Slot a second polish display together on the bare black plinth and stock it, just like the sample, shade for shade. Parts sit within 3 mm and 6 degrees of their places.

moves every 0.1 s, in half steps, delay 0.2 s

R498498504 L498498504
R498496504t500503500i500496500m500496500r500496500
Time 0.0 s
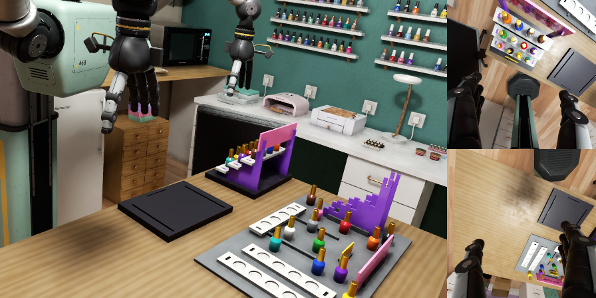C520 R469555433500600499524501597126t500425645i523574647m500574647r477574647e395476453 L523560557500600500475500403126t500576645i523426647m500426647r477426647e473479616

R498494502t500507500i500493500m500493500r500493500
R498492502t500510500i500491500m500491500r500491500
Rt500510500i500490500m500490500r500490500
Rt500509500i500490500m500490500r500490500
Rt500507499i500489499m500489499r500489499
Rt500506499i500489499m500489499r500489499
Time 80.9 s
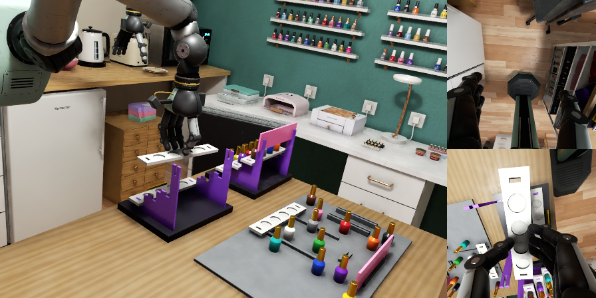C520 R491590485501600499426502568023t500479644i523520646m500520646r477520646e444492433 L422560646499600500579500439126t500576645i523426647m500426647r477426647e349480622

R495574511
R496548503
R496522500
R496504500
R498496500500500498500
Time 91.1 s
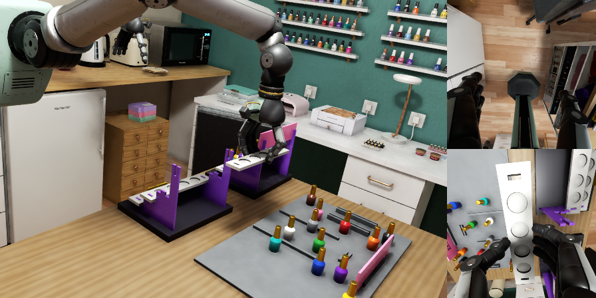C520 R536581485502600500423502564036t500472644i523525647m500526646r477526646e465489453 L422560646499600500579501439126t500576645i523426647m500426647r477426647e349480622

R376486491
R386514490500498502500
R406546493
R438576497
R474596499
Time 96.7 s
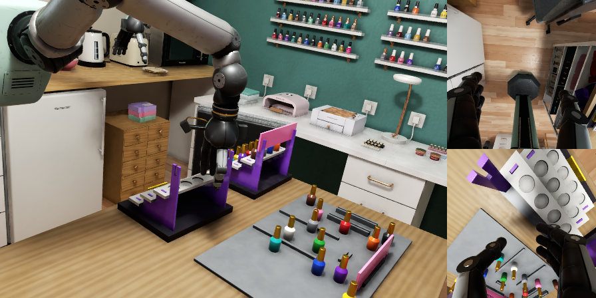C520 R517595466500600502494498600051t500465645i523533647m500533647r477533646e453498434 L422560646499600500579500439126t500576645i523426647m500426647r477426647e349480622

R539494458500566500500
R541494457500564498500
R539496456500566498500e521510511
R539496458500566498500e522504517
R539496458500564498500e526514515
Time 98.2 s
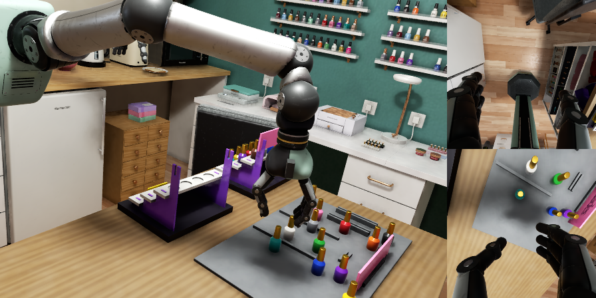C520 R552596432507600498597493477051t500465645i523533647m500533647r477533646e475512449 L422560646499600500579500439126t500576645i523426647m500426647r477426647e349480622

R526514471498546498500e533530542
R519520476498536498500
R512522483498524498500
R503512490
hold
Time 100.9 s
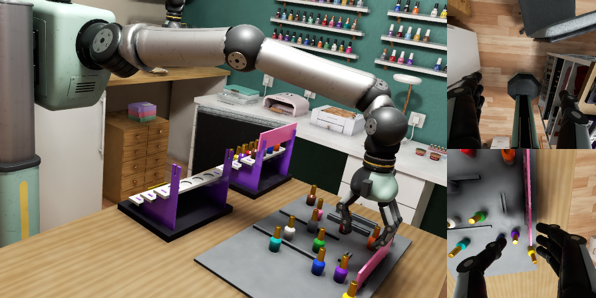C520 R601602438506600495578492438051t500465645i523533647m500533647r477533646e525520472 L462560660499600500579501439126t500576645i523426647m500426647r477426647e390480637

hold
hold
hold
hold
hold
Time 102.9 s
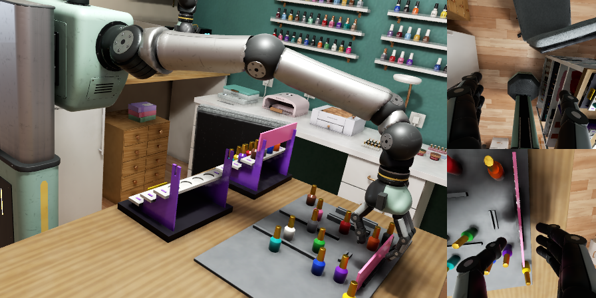C520 R607610439506600495578492438051t500465645i523533647m500533647r477533646e530524473 L469560662499600500579500439126t500576645i523426647m500426647r477426647e396480639

R496506500t500502500i500498500m500498500r500498500
R496518498t500506500i500494500m500495500r500495500
R496530498t500509500i500491500m500491500r500492500
R494534499t500511500i500489500m500489500r500490500
R494530499t500506500i500494500m500495500r500495500
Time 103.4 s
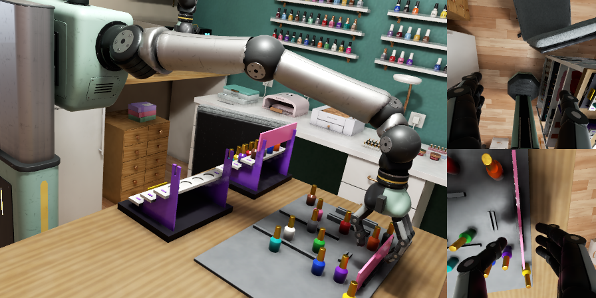C520 R608613439506600495578492438045t500468645i523530647m500530647r477530646e530526473 L469560662499600500579500439126t500576645i523426647m500426647r477426647e396480638

R496520502t500506500i500495500m500495500r500495500
R494510501t500503499i500498499m500498500r500499500
Rt500509497i500495499m500495499r500495499
Rt500502500i500499500m500499500r500498500
Rt500504499i500498499m500498499
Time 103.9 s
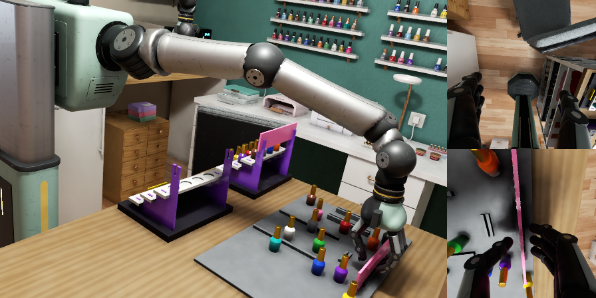C520 R608620439506600495578492438027t500477645i523521646m500521647r477522646e530529472 L469560662499600500579500439126t500576645i523426647m500426647r477426647e396480639

Rt500499501i500499500m500499500
Rt500503500i500496500m500496500r500496500
Rt500503501
Ri500496500m500496500r500495500
Rt500504500i500496500m500496500r500496500
Rt500505500i500496500m500496500r500496500
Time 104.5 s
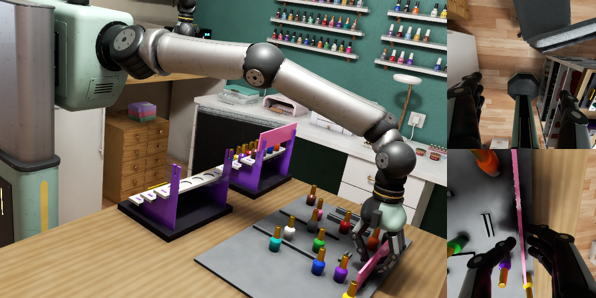C520 R608620439506600495578492438016t500483645i523515646m500516646r477517646e530529472 L469560662499600500579500439126t500576645i523426647m500426647r477426647e396480639

Rt500505500i500496500m500496500r500495500
Rt500504500i500496500m500496500
Rt500505500i500496500m500496500r500495500
Rt500505500i500496500m500496500r500495500
Rt500502500i500496500m500496500r500495500
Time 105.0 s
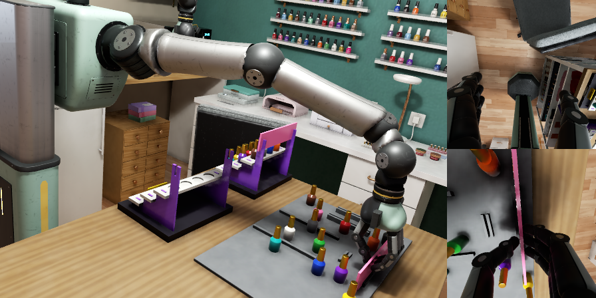C520 R608620439506600495578492438004t500488645i523510646m500510646r477511646e530529472 L469560662499600500579500439126t500576645i523426647m500426647r477426647e396480638

Ri500499500m500499500r500499500
Rt500513494i500494497m500495497r500494497
Rt500524486i500488494m500489494r500489494
Rt500531479i500484492m500484492r500484492
Rt500530480r500484492
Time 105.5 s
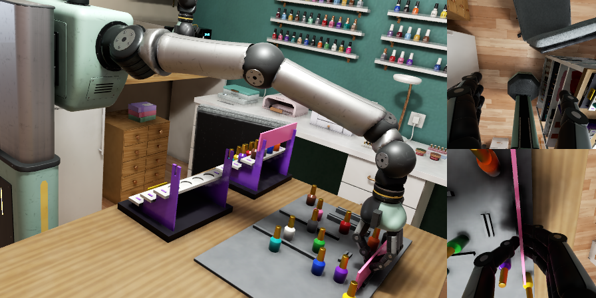C520 R608620439506600495578492438000t500491645i523508646m500508646r477508646e530529472 L469560662499600500579500439126t500576645i523426647m500426647r477426647e396480638

Rt500529481i500484492
Ri500483492
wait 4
R494494499
hold
hold
R496496502
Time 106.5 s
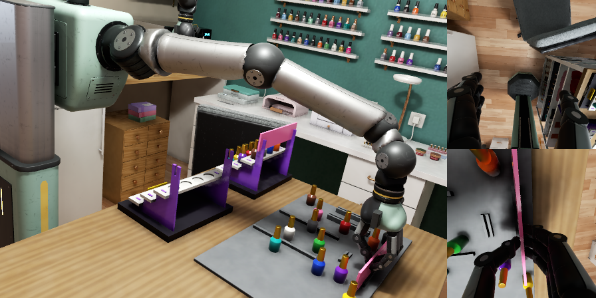C520 R608620439506600495578492438000t500492644i523508646m500508646r477508646e530529472 L469560662499600500579500439126t500576645i523426647m500426647r477426647e396480639

hold
R494484501
R494462501
R494434503500498500500
R489408505500492500500
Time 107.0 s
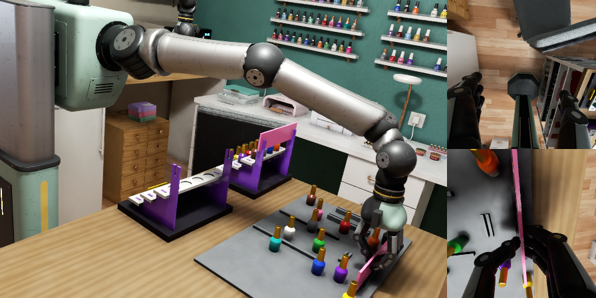C520 R608618439506600495578492438000t500492644i523508646m500508646r477508646e530527472 L469560662499600500579500439126t500576645i523426647m500426647r477426647e396480639

R484406512500476498500
R475428521500456500500e482460484
R471450525500442502500e479476475
R471462527500436502500e473474471
R468468528500436502500
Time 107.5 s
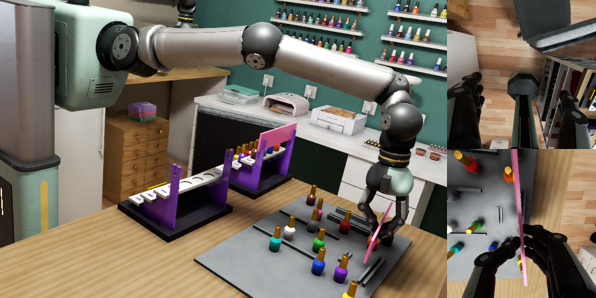C520 R605598442508600496590491458000t500492644i523508646m500508646r477508646e526517469 L469560662499600500579500439126t500576645i523426647m500426647r477426647e396480639

R466468530500434500500
R466468530502434500500
R468472530502434500500
R470474529500434500500
R471476527500434500500
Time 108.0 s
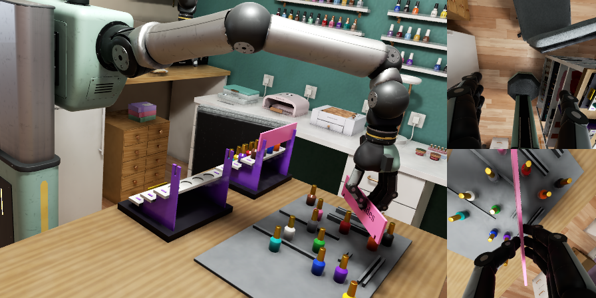C520 R597589450509600501598491519000t500492644i523508646m500508646r477508646e516507460 L469560662499600500579500439126t500576645i523426647m500426647r477426647e396480639

R471476527502434500500t500528483r500483492
R470476529502432500500
R470476529500432500500
R471478527500434500500
R471480527500434500500
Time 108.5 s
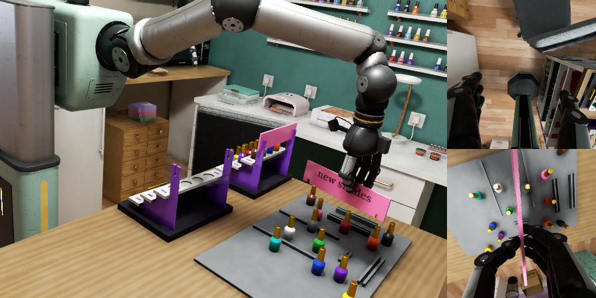C520 R590583457506600506567492573000t500492644i523508646m500508646r477508646e510497459 L469560662499600500579500439126t500576645i523426647m500426647r477426647e396480638

R471480527500434500500
R470478529502434500500e489462523
R472480529502434500500
R471480527500434500500
R471480527500432500500
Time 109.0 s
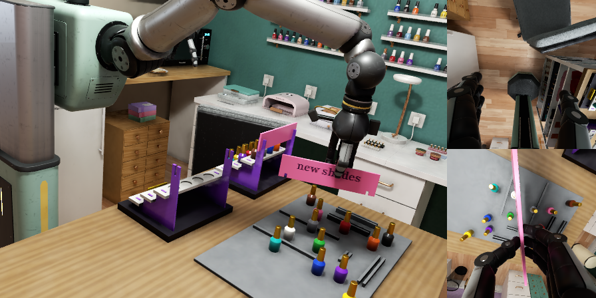C520 R583579465501600508511492599000t500492644i523508646m500508646r477508646e505487463 L469560662499600500579501439126t500576645i523426647m500426647r477426647e396480638

R473480527502434500500
R471482527502434500500
R471482527500434498500
R471482527500434498500
R470482529500434500500e491478521
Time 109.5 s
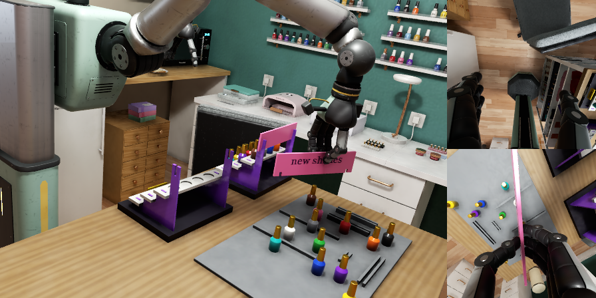C520 R576574473496600507450492586000t500492644i523508646m500508646r477508646e501478469 L469560662499600500579501439126t500576645i523426647m500426647r477426647e396480638

R470484529500434500500e495492505
R472484529502434500500e495500493
R473484527502434500500e497504492
R470484529500432500500e497506490
R470484529500432500500e500510486
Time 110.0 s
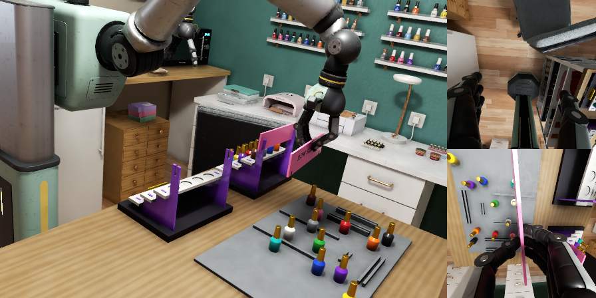C520 R569570481493600504408492539000t500492644i523508646m500508646r477508646e497475469 L469560662499600500579500439126t500576645i523426647m500426647r477426647e396480638

R470484531500434500500e500512484
R470486529500434500500e497502494
R471486527500434500500e491486509
R470484529500432500500e491490507
R470484531500432500500i500482491e492494501
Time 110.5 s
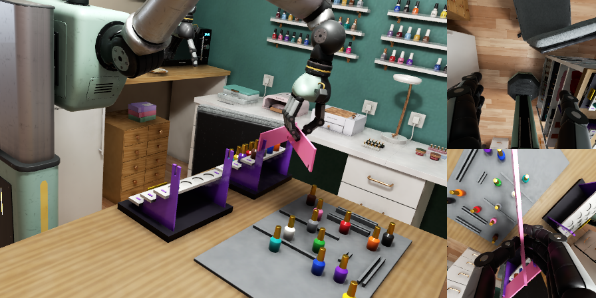C520 R561567488493600498403492477000t500492644i523508646m500508646r477508646e495476467 L469560662499600500579500439126t500576645i523426647m500426647r477426647e396480638

R470484529502434500500
R471486527502434500500e490494501
R470488529500434500500e493500495
R471486527500434500500e490492501
R470486529500434500500e493498495
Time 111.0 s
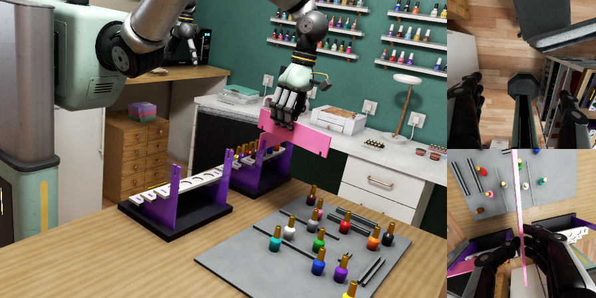C520 R554564496495600494436492424000t500492644i523508646m500508646r477508646e491474466 L469560662499600500579500439126t500576645i523426647m500426647r477426647e396480638

R470488529502434500500e495504491
R470488529502434500500e488498497
R471488527500434498500e483490504
R470488529500434498500e495502491
R468488528500434500500e502510486
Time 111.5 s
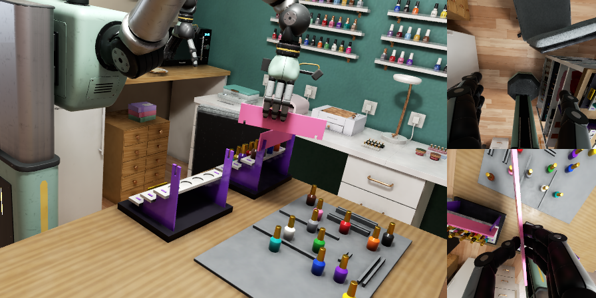C520 R547561504499600492494492401000t500492644i523508646m500508646r477508646e487473465 L469560662499600500579500439126t500576645i523426647m500426647r477426647e396480638

R471490527502434500500
R471492527502434500500
R471492527500436500500e494498497
R473494525500442500500e509514489
R480498518502456500500e512516487
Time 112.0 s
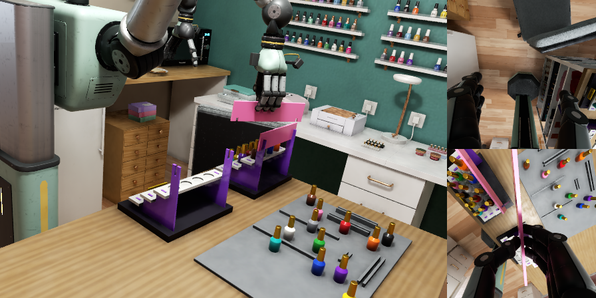C520 R539559512504600493554492416000t500492644i523508646m500508646r477508646e484473462 L469560662499600500579501439126t500576645i523426647m500426647r477426647e396480638

R487502510502470500500e507508495
R491500505500486500500e504502500
hold
R496496502500500500500
hold
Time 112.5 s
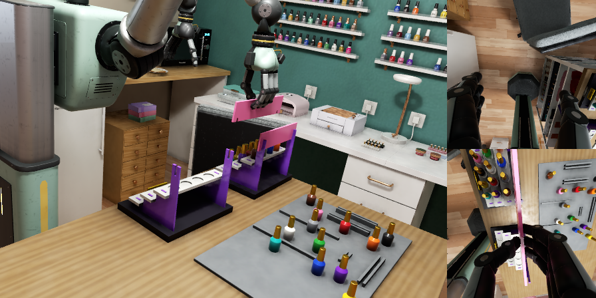C520 R536559515506600494577492436000t500492644i523508646m500508646r477508646e485476460 L469560662499600500579500439126t500576645i523426647m500426647r477426647e396480638

hold
hold
R498500498
R500500496
R498498498
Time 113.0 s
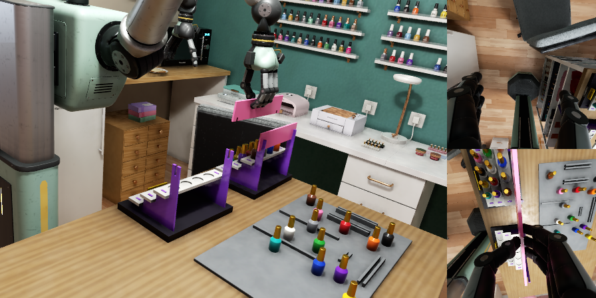C520 R536559515506600494577492436000t500492644i523508646m500508646r477508646e486476460 L469560662499600500579500439126t500576645i523426647m500426647r477426647e396480638

hold
R496498500
hold
B495500500
B484500500
B471500500
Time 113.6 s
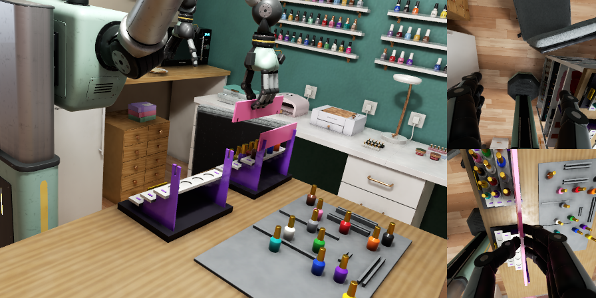C520 R536559515506600494577492436000t500492644i523508646m500508646r477508646e485476459 L469561662499600500579500439126t500576645i523426647m500426647r477426647e396480638

B458499500
Rt500527484r500483491 B448499500
B441499500
B440500500
B442500500
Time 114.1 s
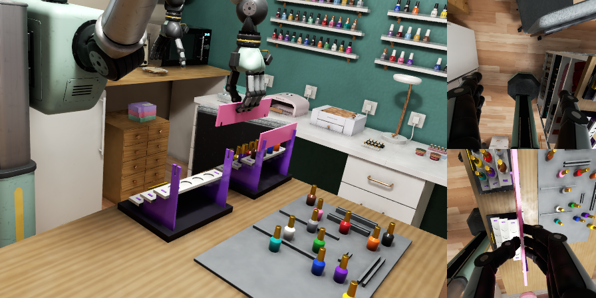C520 R521559495506600495576492436000t500491644i523508646m500508646r477508646e470476439 L454560642499600500579500439126t500576645i523426647m500426647r477426647e381479619

B447500500
B455499500
B466499500
B478500500
hold
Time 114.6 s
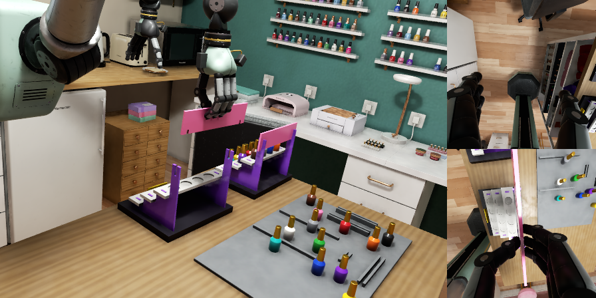C520 R505559473506600495577492436000t500491644i523508646m500508646r477508646e455476419 L438560621499600500579500439126t500576645i523426647m500426647r477426647e366480597

hold
hold
hold
hold
hold
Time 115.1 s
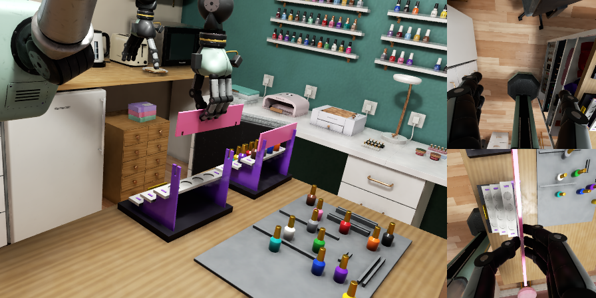C520 R505560473506600494577492436000t500491644i523508646m500508646r477508646e454476418 L438561621499600499579500439126t500576645i523426647m500426647r477426647e365480596

hold
hold
hold
hold
R496502498
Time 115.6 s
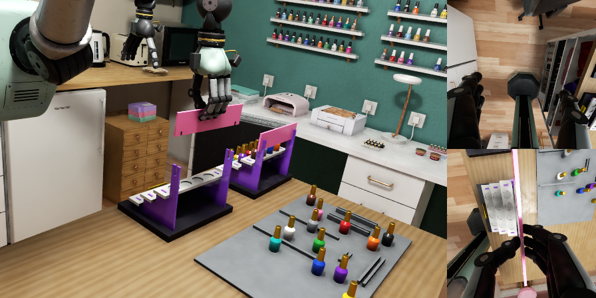C520 R504559472506600495577492436000t500491644i523508646m500508646r477508646e454476417 L437560619499600500579500439126t500576645i523426647m500426647r477426647e364480596

R495512495i500481490
R495540495
R496564498
R498562500
R498544500
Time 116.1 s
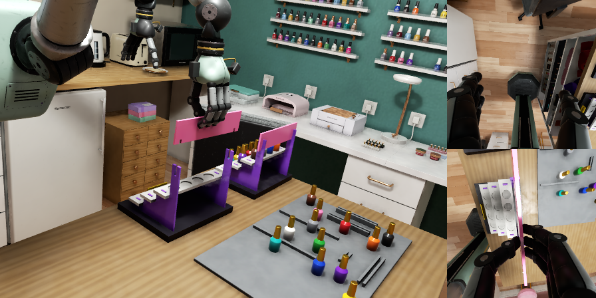C520 R504568472506600495577492436000t500491644i523508646m500508646r477508646e458480415 L437560619499600500579500439126t500576645i523426647m500426647r477426647e364480596

R496520500
hold
R494496499
hold
hold
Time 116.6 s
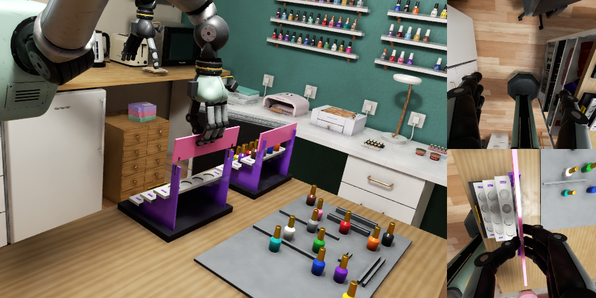C520 R504574472506600495577492436000t500491644i523508646m500508646r477508646e460482415 L437560620499600500579500439126t500576645i523426647m500426647r477426647e364480596

R496504500498500498500
R494508499497498494500
R492508499497498492500
R494506499497500494500
R496508500
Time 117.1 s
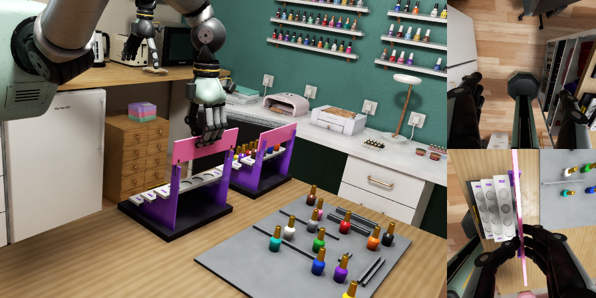C520 R504576472510599493577488437000t500491644i523508646m500508646r477508646e460482415 L437560619499600500579500439126t500576645i523426647m500426647r477426647e364480596

R498510500
R498510500
R498506498
R496504498
hold
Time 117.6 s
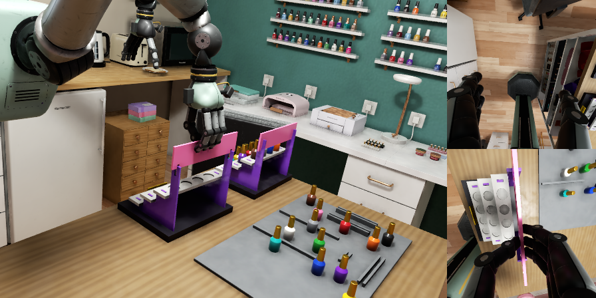C520 R504579472510599492576487437000t500491644i523508646m500508646r477508646e462483415 L437560619499600500579500439126t500576645i523426647m500426647r477426647e364480596

R494500501
R496502502
R498504500
R498506500
R496508500
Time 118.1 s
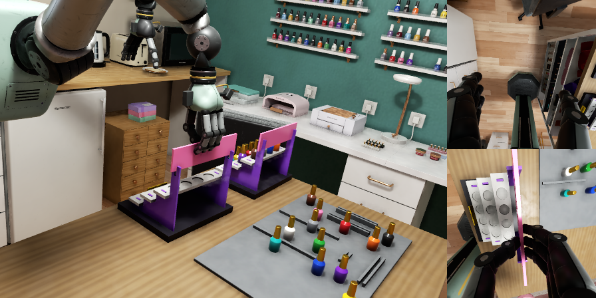C520 R504580472511599492576487437000t500491644i523508646m500508646r477508646e463483415 L437560619499600500579500439126t500576645i523426647m500426647r477426647e364480596

R496508500
R496506500
R496506500
R496506500
R496506500
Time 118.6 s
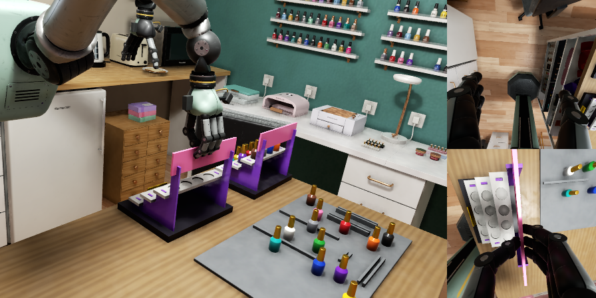C520 R504583472511599492576487437000t500491644i523508646m500508646r477508646e464485415 L437560619499600500579500439126t500576645i523426647m500426647r477426647e364480596

R496506500
R498506500
R498506500
R496504500
hold
